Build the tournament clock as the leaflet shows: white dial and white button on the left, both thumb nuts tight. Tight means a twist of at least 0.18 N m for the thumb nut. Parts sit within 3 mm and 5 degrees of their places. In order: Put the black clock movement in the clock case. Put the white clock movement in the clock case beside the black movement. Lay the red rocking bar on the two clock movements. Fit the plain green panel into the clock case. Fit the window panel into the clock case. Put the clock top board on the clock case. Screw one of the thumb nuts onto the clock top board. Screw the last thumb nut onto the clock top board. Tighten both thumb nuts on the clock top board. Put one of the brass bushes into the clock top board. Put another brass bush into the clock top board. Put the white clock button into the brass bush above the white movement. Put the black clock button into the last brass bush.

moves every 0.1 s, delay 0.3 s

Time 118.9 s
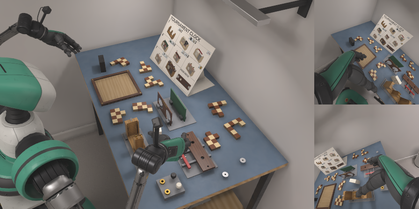C544 R511689410480550584597524509096t515488623i521606624m504606625r487607622l472604602e465729330 L412679522569565468490465407096t515512623i521394624m504394625r487393622l472396602e306688521

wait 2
Li501500500r500511501l500502501
Li502500500m501500500r500542494l502524507
Li502500500m502500500r502563467l506554496
Lr503550448l507561468
Ll505538455
Ll501510465
Ll500500486
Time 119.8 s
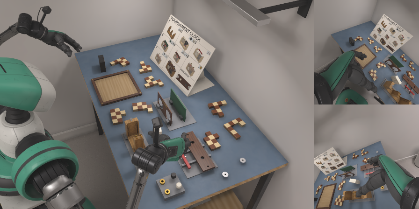C544 R511689410480550584597524509096t515488623i521606624m504606625r487607622l472604602e465729330 L412679522569565468490465407096t515512623i523395624m505394625r488450602l476439605e306688521

Lr500499495l501500495
Ll500499497
Ri501500500r500489501l500498501 Lr500500498l501500499
Ri502500500m501500500r500458494l502476507 Lr500500499l500499499
Ri502500500m502500500r502437467l506446496
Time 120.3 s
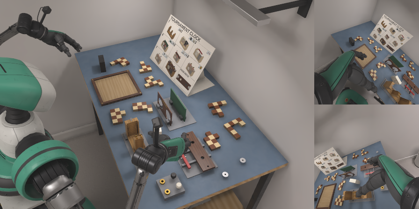C544 R511689410480550584597524509096t515488623i521606624m504606625r487607622l472604602e465729330 L412679522569565468490465407096t515512623i523394624m506394625r490460568l479462561e306688521

Rm502500500r503450448l507439468
Rl505462455
Rl501490465
Rl500501487
Rr500501495l501500495
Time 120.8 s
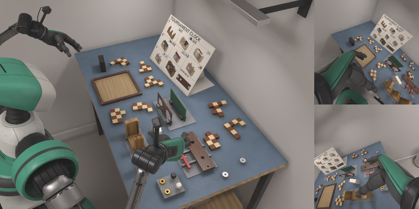C544 R511689410480550584597524509096t515488623i523606624m506606625r490540580l478541586e465729330 L412679522569565468490465407096t515512623i523394624m506394625r490460566l479461560e306688521

R499497500l501501497 L499497500e499497499
R499491499r500500498l501500498e500493502 L499491499e498491498
R499483498r500500499l500500499e499486502 L498483498e497483498
R499477498501500499500l500500499e498479501 L498477498501500499500e499479499
R498473499e499475500 L499472499e507483505
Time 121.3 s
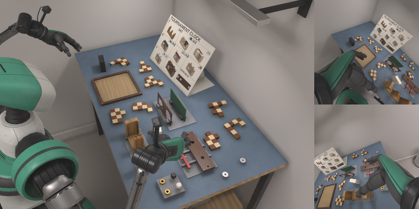C544 R511688410480551584597524509096t515488623i523606624m506606625r490540567l479539561e465729330 L411678522569565468490465407096t515512623i523394624m506394625r490460566l479461560e306688521

R499474500e500475500 L500475500e510486508
R501478501e499477500 L501479501e508486505
R501481501e498479500 L501481501e505485503
R500481500e497479500 L501480500e505485502
R500480499e498478499 L500479499e506484503
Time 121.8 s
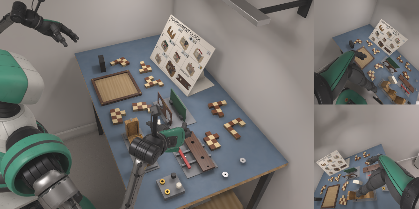C544 R511675410480550584597523509096t515488623i523606624m506606625r490540566l479539560e465717331 L411665521570565469490466407096t515512623i523394624m506394625r490460566l479461560e308679522

R500481500e498480500 L500481500e504484501
R500482500e498480500 L501482500e503485501
R501483501e498480500 L501483501e503484500
R501483501499500500500e499481501 L501483500e504485501
R501485500e498482502 L501484500499500501500e502484500
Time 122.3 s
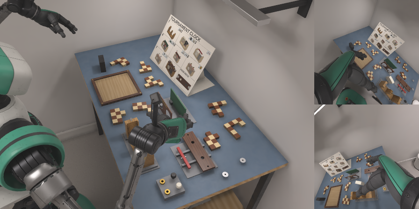C544 R511664410480550584597523509096t515488623i523606624m506606625r490540566l479539560e464706330 L411655522570565469490466407096t515512623i523394624m506394625r490460566l479461560e311671524

R501489500e495487502 L501488501e495481497
R501496501500501501500e497494502 Le495490497
L500500500
hold
hold
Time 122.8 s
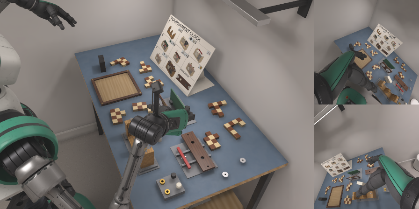C544 R512657410480551584597523509096t515488623i523606624m506606625r490540566l479539560e463697331 L412647522569565468490465407096t515512623i523394624m506394625r490460566l479461560e311663523

hold
R502510502500495496500 L495507507502503501500t500497501i500506501m500503500
R504523505499489492500 L490515515504506503500t500492501i500511501m500508500
R506536509499484489500 L486521523507509504500t500488501i500514501m500512500
R509543512499480487500 L483526529508511505500t500488500i501512500m500512500
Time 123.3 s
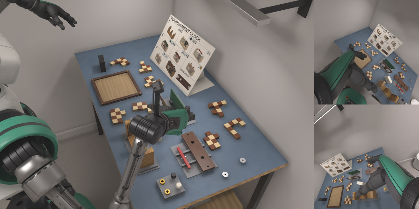C544 R512658410480551584597523509096t515488623i523606624m506606625r490540566l479539560e463696331 L412648522569565468489465407096t515512623i523395624m506394625r490460566l479461560e311662523

R511548514499478486500 L481529533509512505500t500489500i501511500m500512500
R512550514499478485500 L481531534510512505500t500488500i500510500m500512500
R511550514499479485500 L481531534510512506500t500493500i500505500m500510500
R510549514498479485500 L481531533509512506500t500495500i500503500m500505500
R509548514498478484500 L481531532509512506500t500499500m501500500
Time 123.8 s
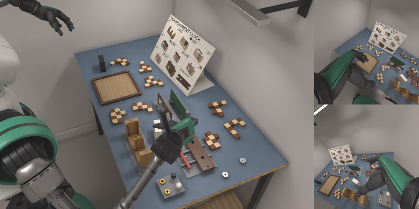C544 R515680416465558573591503542096t515488623i523606624m506606625r490540566l479539560e457707336 L403662536556576466474477406067t515495624i524415626m506411625r490460566l479461560e292646507

R509548513499478484500 L481531532510512506500t500494500i500504500m500502500r500500499l500500499
R509547513499479485500 L481532532510513506500t500499500i500501500m500501500r499500500l500500499
R509544512499481486500 L482532532510513506500t500496500i500502500m500503500r500500499
R507535509499485489500 L482531532510512506500t499500500i500499500m500501500r500500501l500500501
R504524507499489492500 L482532531510512507500t499500500
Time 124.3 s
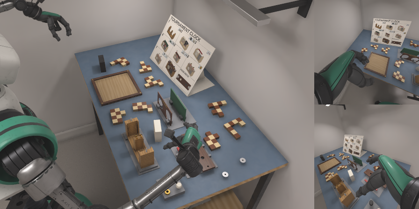C544 R520707423456571555564482575096t515488623i523606624m506606625r490540566l479539560e458712343 L392679554539587469454488412052t515487624i524421626m506419625r490460566l479461559e289645504

R502511503 L481532531510512507500t500501500m500499500
L481532531510513506500
R500499499500500499500 L481531531510513506500
L482531531510512506500
L482532531510512506500
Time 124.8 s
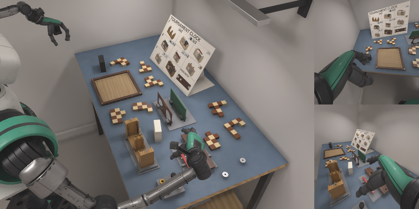C544 R523721426456578545544475586096t515488623i523606624m506606625r490540566l479539560e462711351 L381697572521595477436496423052t515487624i524420626m506420625r490460567l478461560e292649508

L482532531510513506500
L482531530510512506500
L483528528510511505500
L487522521508509504500
R500500500 L491515514505506503500
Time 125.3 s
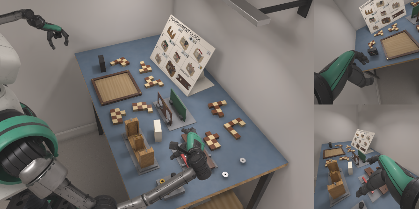C544 R523721426457578545544474586096t515488623i523606624m506606625r490540566l479539560e462711351 L371715589507599491420500441052t515487624i524420626m506419625r490460567l478461560e297656514

L495507507503503502500
hold
L500499500
hold
B500500499
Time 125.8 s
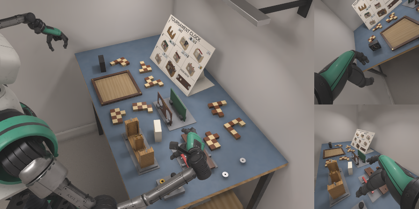C544 R523721426457578545544474586096t515488623i523606624m506606625r490540566l479539560e462711351 L365724598500600500413500451052t515487624i524420626m506419625r490460567l478461560e301660518

B503503490
B509508473
B515513456
B518516445
B520518440
B519517442
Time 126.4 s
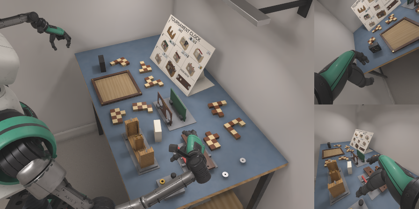C544 R523720422458578547547474585096t515488623i523606624m506606625r490540566l479539560e460711350 L372723599501600501411501454052t515487624i524420626m506419625r490460567l478461560e306660522

B516514451
B511509466
B505504484
hold
hold
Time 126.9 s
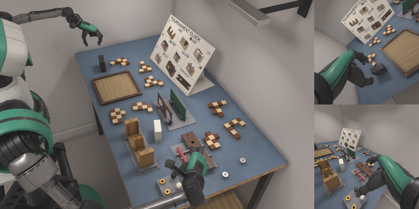C544 R527721405468578554563475574096t515488623i523606624m506606625r490540566l479539560e449711346 L414724609500600500404500473052t515487624i524420626m506419625r490460567l478461560e333660546

hold
hold
hold
hold
hold
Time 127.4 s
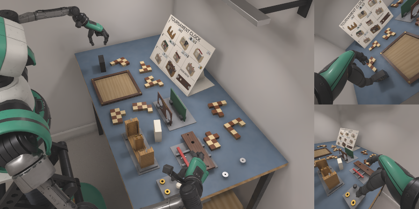C544 R526721402470578555565474572096t515488623i523606624m506606625r490540566l479539560e447711345 L420723609500600500403500475052t515487624i524420626m506419625r490460567l478461560e337660548

hold
Rt500505501i500491501m500494500 L500509500
Rt500511501i500486501m500489500 L501519500
Rt500511501i501486500m500488500 L502528500
Rt500513500i501489500m500488500 L501531500
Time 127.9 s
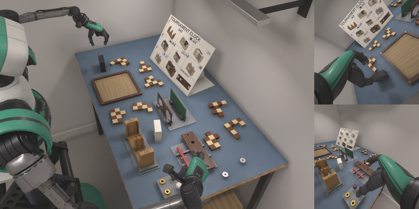C544 R527721402470578555565474572096t515488623i523606624m506606625r490540566l479539560e448711345 L420723609500600500403500475052t515487624i524420626m506419625r490460567l478461560e337660548

Rt500512500i500489500m500488500 L501526499
Rt500512500i500494500m500488500 L500518499
Rt500505500i500495500m500495500 L500509500
Rt500504500m500496500 L500503500
Ri500498500
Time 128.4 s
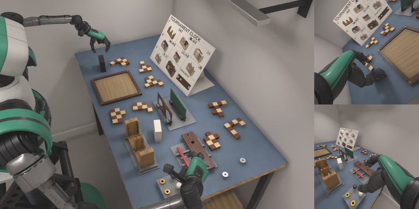C544 R527721402470578555565474572067t515505624i524585625m506589625r490540566l479539560e448711345 L420737609500600500403500475052t515487624i524420626m506419625r490460567l478461560e340664549

Rt500510499i499495499m500495499r500501498l500501498
Rt500501500i500499500m500499500r499500500l500501500
Ri500501500l500500501
Rr500500501
hold
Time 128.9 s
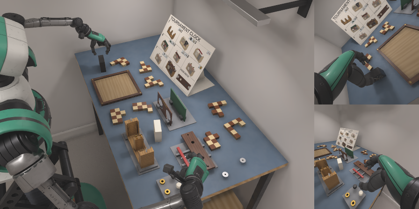C544 R527721402470578555565474572051t515514624i524579625m506580625r490540566l479539559e448711345 L421739609500600500403500475052t515487624i524420626m506419625r490460567l478461560e340665550

L499501500
L499508502
L498517503
L498522503
L498523503500499500500
L498522503
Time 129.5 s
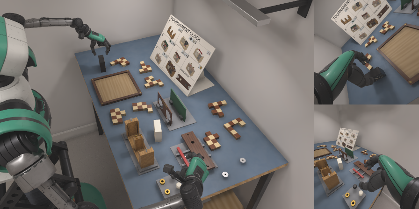C544 R527721402470578555565474572052t515513624i524580625m506580625r490540566l479539560e448711345 L420740609500600500403500475052t515487624i524420626m506419625r490460567l478461560e341665550

L499519501
L500515500
L500511500
L500505500
hold
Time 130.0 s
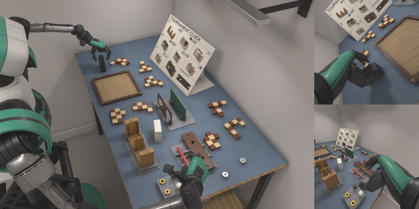C544 R527721402470578555565474572052t515513624i524580625m506580625r490540566l479539560e448711345 L419752611500600500403500475052t515487624i524420626m506419625r490460567l478461560e345670550

hold
Lt500495500i500505500m500505500
L500500500
Lt500495500i500505500m500505500
Lt500496500i500506500m500505500
Lt500496500i500506500m500505500
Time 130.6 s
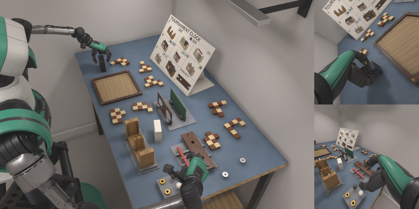C544 R527721402470578555565474572052t515513624i524580625m506580625r490540566l479539560e448711345 L419755611500600500403500474050t515486624i524421626m506420625r490460567l478461560e346672550

Lt500496500i500506500m500505500
Lt500496500i500506500m500505500
Lt500496500i500506500m500505500
Lt500495500i500501500m500505500
Lt500500499m500505500
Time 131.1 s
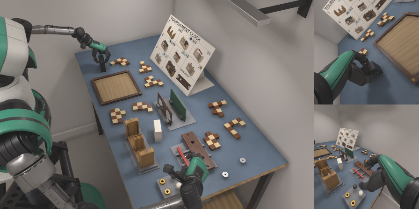C544 R527721402470578555565474572052t515513624i524580625m506580625r490540566l479539560e448711345 L419755611500600500403500474034t515479624i524431626m506429625r490460567l478461560e346672550

Lt500494499i499505499m500502499r500500499l501500499
Lt501486497i499510498m500505498r500500497l501500497
Lt502477494i498512497m500508496
Lt502477493i498512496m500509496r500500497l501500497
Lt502477493i498513496m499510496r500500497l501500497
Lr500500497
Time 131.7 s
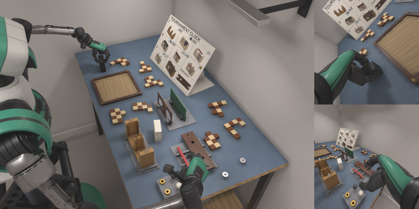C544 R527721402470578555565474572052t515513624i524580625m506580625r490540566l479539560e448711345 L419755611500600500403500474028t515477624i524434626m506434625r490460565l479461559e346672550

Lt502478494r500500497l500500498
Lr500500497l500500498
hold
L500494500r500499497l500499498
L500485500
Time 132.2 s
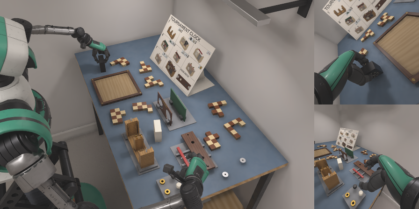C544 R527721402470578555565474572052t515513624i524580625m506580625r490540566l479539560e448711345 L419755611500600500403500474027t515476624i524435626m506434625r490460561l479461555e346672550

L503478492
L508475479
L513477465500499501500r499499499l500499499
L516481456
L519485452500499500500
